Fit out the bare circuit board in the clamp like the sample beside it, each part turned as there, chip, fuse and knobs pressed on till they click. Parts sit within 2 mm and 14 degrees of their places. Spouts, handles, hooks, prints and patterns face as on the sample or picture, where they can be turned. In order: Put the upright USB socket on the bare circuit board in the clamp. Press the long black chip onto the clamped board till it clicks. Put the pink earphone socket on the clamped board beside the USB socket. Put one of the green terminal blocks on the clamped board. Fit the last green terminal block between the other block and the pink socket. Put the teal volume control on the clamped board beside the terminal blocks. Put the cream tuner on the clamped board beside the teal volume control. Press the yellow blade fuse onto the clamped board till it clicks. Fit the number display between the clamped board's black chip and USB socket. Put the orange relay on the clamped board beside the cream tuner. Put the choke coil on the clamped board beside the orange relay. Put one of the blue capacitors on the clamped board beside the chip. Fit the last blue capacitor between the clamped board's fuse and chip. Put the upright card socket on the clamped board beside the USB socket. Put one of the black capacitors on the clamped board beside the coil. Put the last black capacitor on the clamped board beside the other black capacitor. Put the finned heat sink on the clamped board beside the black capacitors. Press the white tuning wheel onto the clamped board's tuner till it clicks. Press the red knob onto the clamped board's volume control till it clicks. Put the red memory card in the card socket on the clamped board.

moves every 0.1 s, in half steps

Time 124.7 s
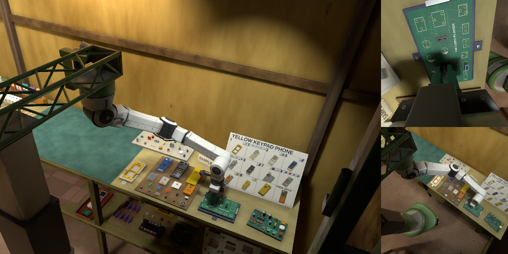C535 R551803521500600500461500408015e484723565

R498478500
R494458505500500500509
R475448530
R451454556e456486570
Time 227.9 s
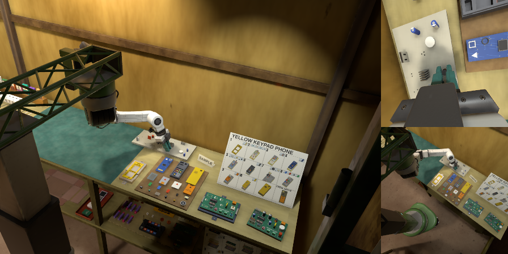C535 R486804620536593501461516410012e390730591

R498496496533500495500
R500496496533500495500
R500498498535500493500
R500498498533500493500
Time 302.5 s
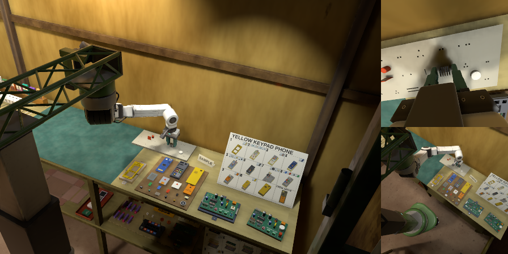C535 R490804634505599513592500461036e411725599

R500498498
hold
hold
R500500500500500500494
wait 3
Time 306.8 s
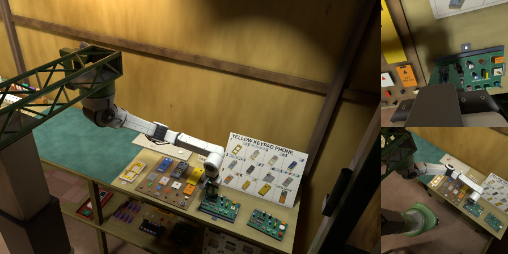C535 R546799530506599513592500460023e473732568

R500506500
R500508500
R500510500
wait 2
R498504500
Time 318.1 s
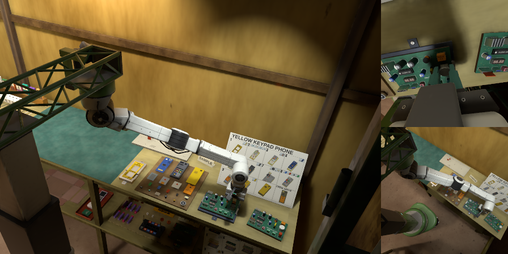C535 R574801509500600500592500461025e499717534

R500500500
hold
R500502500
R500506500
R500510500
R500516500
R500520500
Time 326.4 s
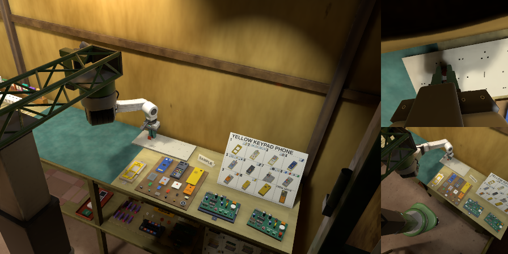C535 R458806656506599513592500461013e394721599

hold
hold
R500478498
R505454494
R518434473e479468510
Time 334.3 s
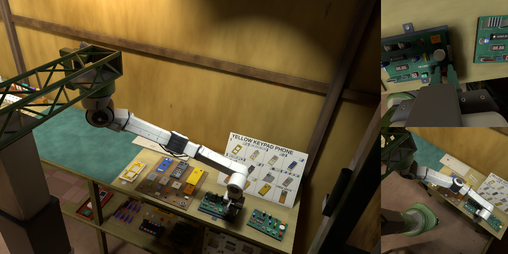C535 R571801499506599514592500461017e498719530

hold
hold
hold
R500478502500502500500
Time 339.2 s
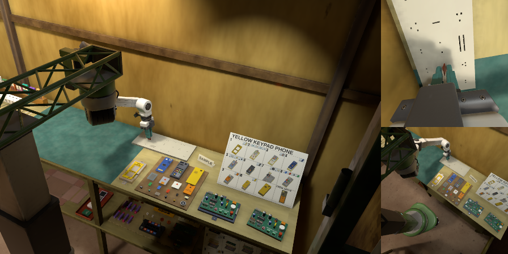C535 R453803649513599495461500408013e389711602

R500512500
R500504500
hold
hold
R500498500500500500496
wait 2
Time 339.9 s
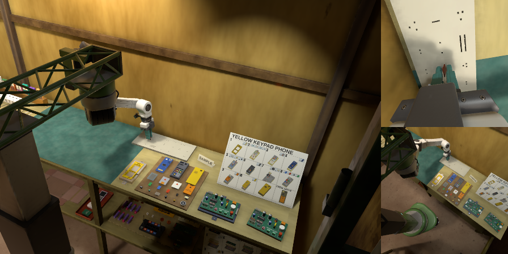C535 R453804650513599495461501408013e389712602

hold
hold
R500500500500500500497
hold
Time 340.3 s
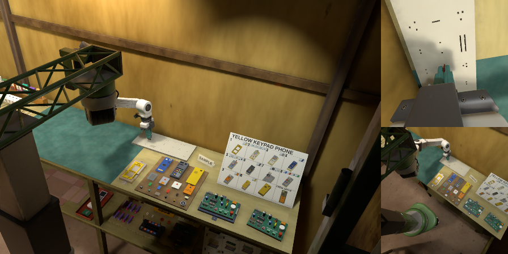C535 R453804650513599495461501408002e389712602

R500500498500500500497
hold
hold
hold
hold
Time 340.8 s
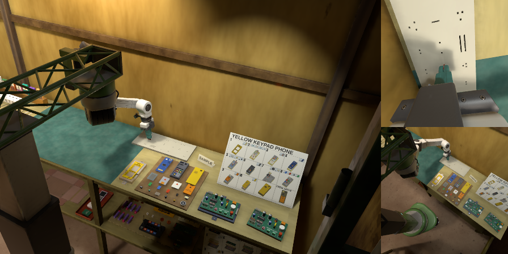C535 R453804649513599495461501408001e389712602

R500478500500504500500
R500456498500510500500
R505440490500522500500
R514436477498534500500e491460513
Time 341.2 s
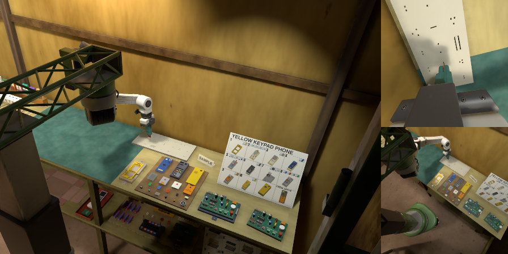C535 R454795648512599494451501413001e387708603

R523446462498538500500
R531460448500540500500
R535478439500540500500
R540490435500540500500
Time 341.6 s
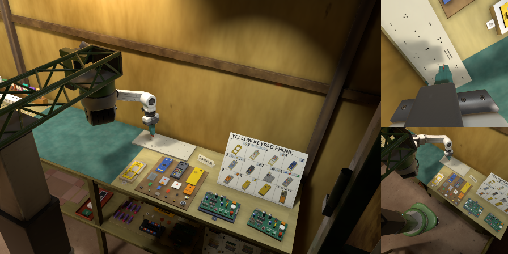C535 R460788637510599490428501431001e386703605

R540498435500540500500e515494507
R540500435500540500500e521492510
R540498435500538500500
R540498433498538500500
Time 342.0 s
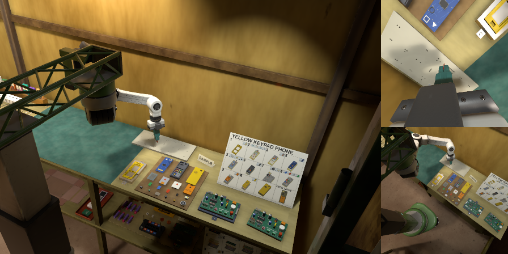C535 R467788625507599489413501451001e390701606

R540498435498540500500
R540500435500540500500
R542498435500540500500e541496512
R540498435500540500500e545494512
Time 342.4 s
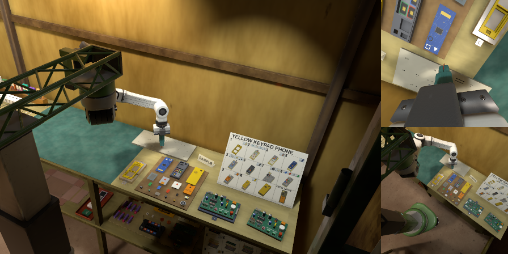C535 R477787610503599487402500482001e397702608

R540498435500538500500e545496510
R540500435500538500500
R540498435500540500500
R540498435498540500500
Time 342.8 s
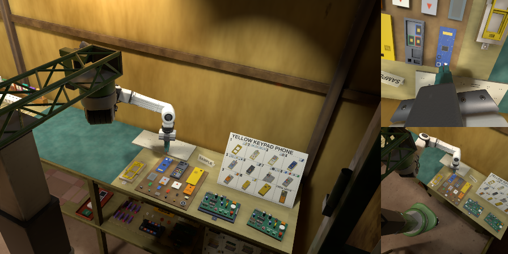C535 R485787596499599486401500511001e407701610

R540498435498540500500
R540500437500538500500
R540498437500538500500e566496502
R540498435500540500500
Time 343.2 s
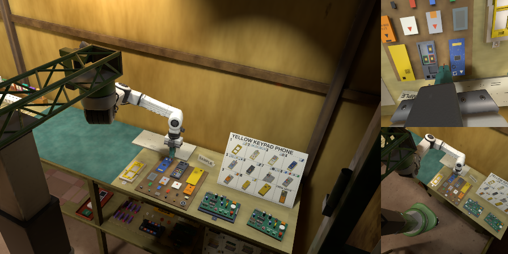C535 R493787583495599487408500538001e419702610

R540498437500540500500
R538500435500540500500
R540498437500538500500
R540498437500538500500
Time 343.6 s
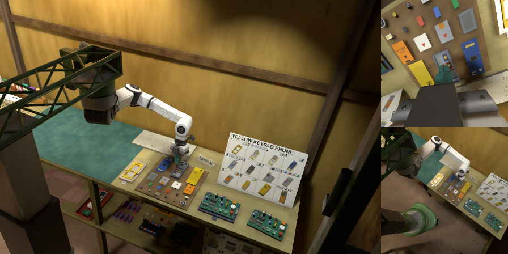C535 R502787569491599489422500563001e434702609

R540498437500540500500e574494484
R540498437500540500500
R542498437500540500500
R540498435500540500500
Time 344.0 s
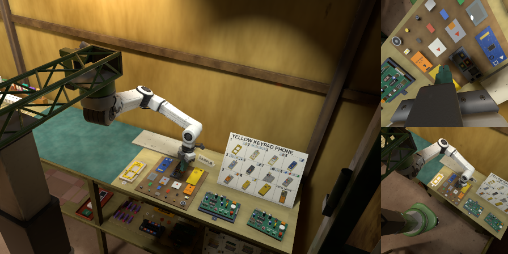C535 R510787556488599492444500583001e450702604

R540500435500540498500
R540500437500538498500
R539498439500538500500
R542498437500540500500e570494458
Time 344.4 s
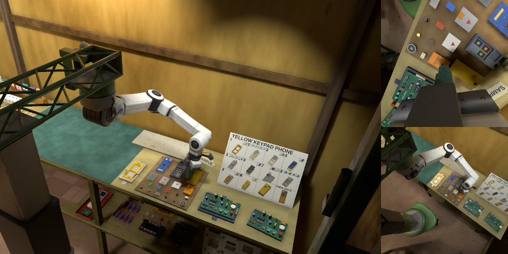C535 R518787543487599496469500595001e464703596

R542498437500540500500
R540498437500538500500
R540498437500538500500
R542500437500540500500
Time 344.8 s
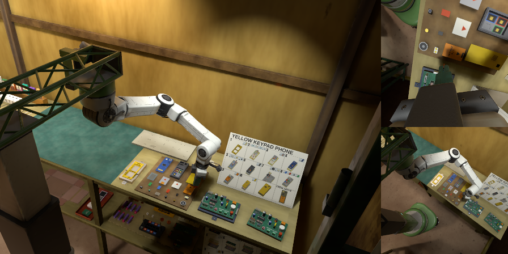C535 R527787530486599500498500600001e478702586

R542500437500540500500
R540500437500540500500e553494440
R540508437498538498500e550496438
R539516443500538498500
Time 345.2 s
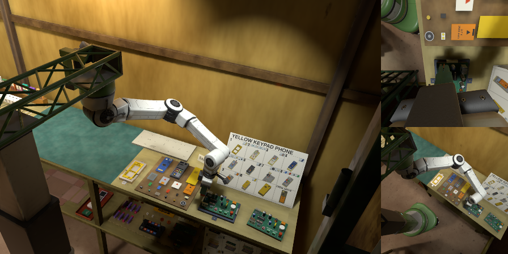C535 R535788516486599504526500596001e489702573

R526528460500530500500
R514532477500522500500
R505526492
R502514496500504498500
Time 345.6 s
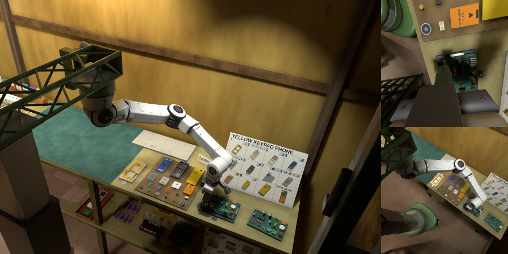C535 R538794512487599506539500592001e493705565

R500506500
hold
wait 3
R500500500
R500502500
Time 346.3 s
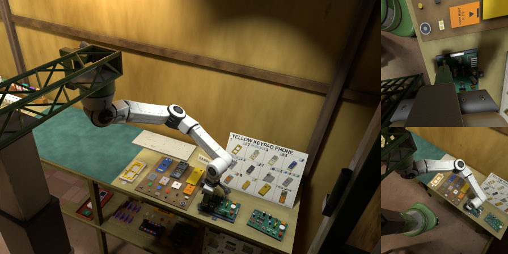C535 R538794512488599506539500592001e493705565

hold
R500502500
R500506500
R500510500
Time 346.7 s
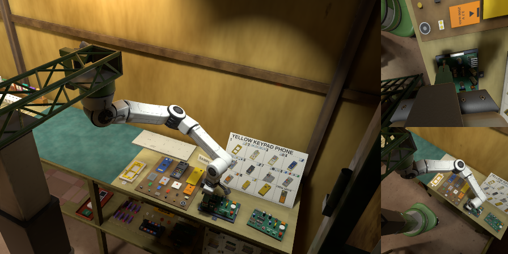C535 R538795512487599506539500592001e493706564

hold
hold
hold
R500506500
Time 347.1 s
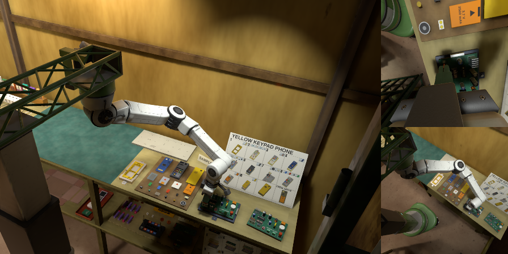C535 R538796512487599506539500592001e493706564

R500512500
R500514500
R500514500
R500512500
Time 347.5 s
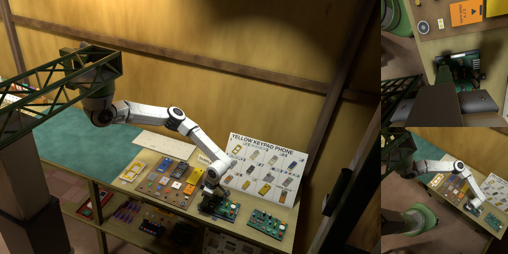C535 R538798512487599506539500592001e493708564

R500510500
R500508500
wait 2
R500504500498500500510
R500502500500500500509
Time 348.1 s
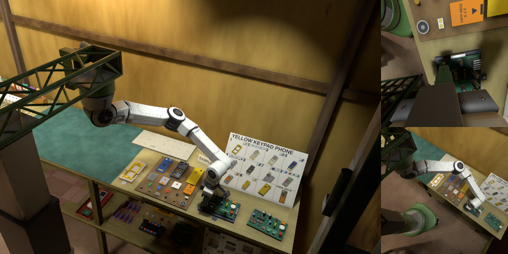C535 R538799512487599505539500592001e493708563

hold
R500502500500500500500
hold
hold
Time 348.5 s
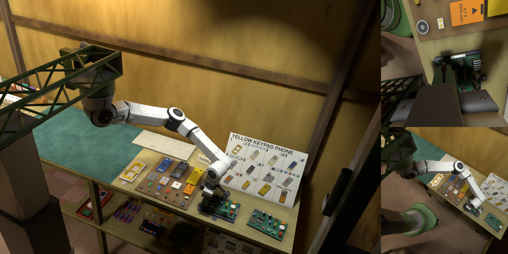C535 R538799512487599506539500592009e493709563

hold
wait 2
R500480500500500500540
R502460498500500498540
R517438493499500494540e509462513
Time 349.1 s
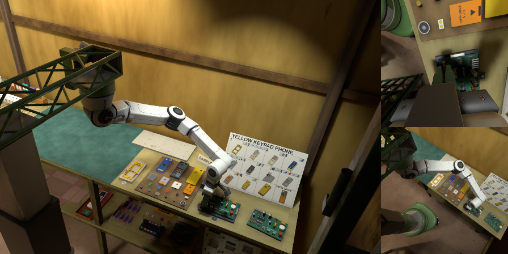C535 R539795512488599505539500592009e493707565

R533424487497500492540e513454507
R552420478495500490540e518456496
R561426473495500490540e522464482
R561436473495500490540e522468478
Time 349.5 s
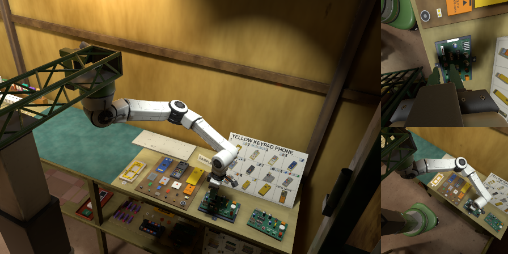C535 R546781509494600503539500592027e496698564

R554446477497500492540
R540462483497500494540
R527472488498500496540
R512486495498500498535
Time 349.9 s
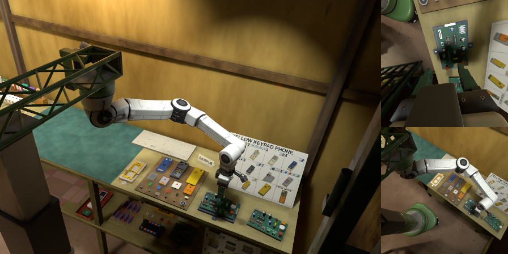C535 R557771505499600500539500592068e499693560

hold
hold
hold
hold
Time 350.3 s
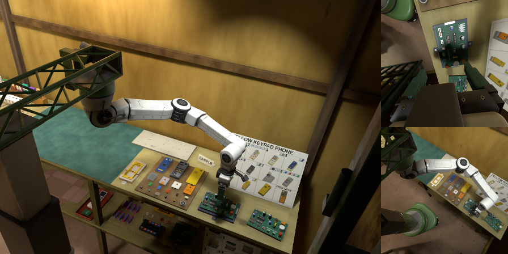C535 R557770504500600500539501592094e499693560

hold
hold
hold
hold
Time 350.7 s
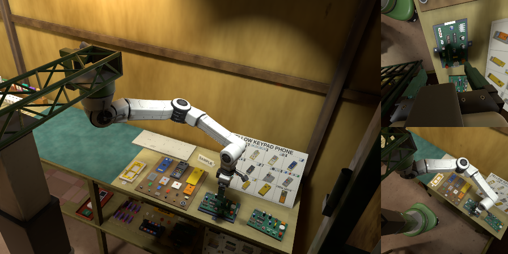C535 R557770504500600500539501592094e499693560

hold
hold
hold
hold
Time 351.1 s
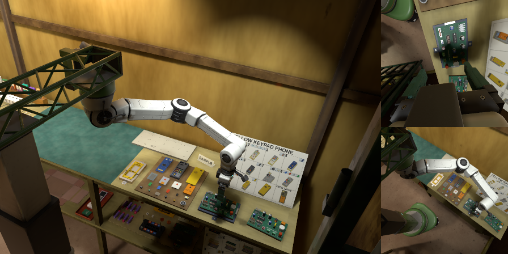C535 R557770504500600500539501592094e499693560

done
